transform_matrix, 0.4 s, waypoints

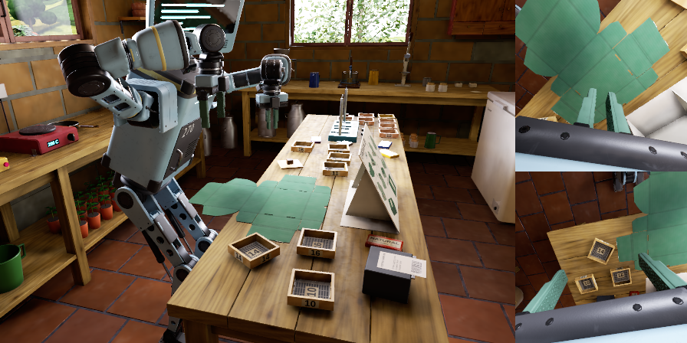R 341 -364 1173, 0 0 -100, 0 100 0, 110. L 416 42 1053, 1 0 -100, 85 52 0, 17. Base. Camera 713 -1303 1406, -24 90 -37, 97 25 -2
right matrix: -1.000 0.000 0.002 0.341 0.000 1.000 0.002 -0.364 -0.002 0.002 -1.000 1.173; gripper: 0.110
left matrix: -0.524 0.852 0.005 0.416 0.852 0.524 0.000 0.042 -0.003 0.005 -1.000 1.053; gripper: 0.017
base: 0.000 0.000 0.000

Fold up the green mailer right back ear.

right matrix: -1.000 0.000 0.001 0.341 0.000 1.000 0.000 -0.364 -0.001 0.000 -1.000 1.172
left matrix: 0.232 0.973 -0.002 0.404 0.973 -0.232 0.000 0.101 0.000 -0.002 -1.000 0.974; gripper: 0.000
